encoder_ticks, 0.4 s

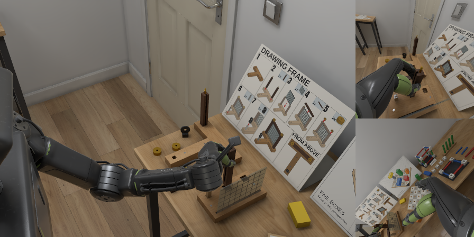R joints 9 72 9 131 -114 56 -68, 470 -268 349, 46 81 -37, 78 -57 -27, 96, tips 15 -12 123, 21 106 124, 4 106 125, -13 107 122, -28 104 102. L joints 38 -1 -32 86 -39 -109 127, 595 178 156, 69 13 -71, 18 -98 0, 15, tips 15 -32 125, 24 -61 126, 7 -62 125, -10 -41 57, -21 -40 52. Torso joints 443. Base. Camera 199 -535 1052, 24 70 -68, 94 -33 -1
2153,2869,2151,3534,752,2683,1270,96,15,-12,123,21,106,124,4,106,125,-13,107,122,-28,104,102,2483,2041,1682,3027,1605,808,3497,15,15,-32,125,24,-61,126,7,-62,125,-10,-41,57,-21,-40,52,443,0,0,2048

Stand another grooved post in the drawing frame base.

2153,2869,2151,3534,752,2683,1270,96,15,-12,123,21,106,124,4,106,125,-13,107,122,-28,104,102,2453,2127,1685,3118,1680,904,3382,0,17,-53,118,22,-50,122,6,-51,121,-11,-42,56,-21,-40,52,443,0,0,2048
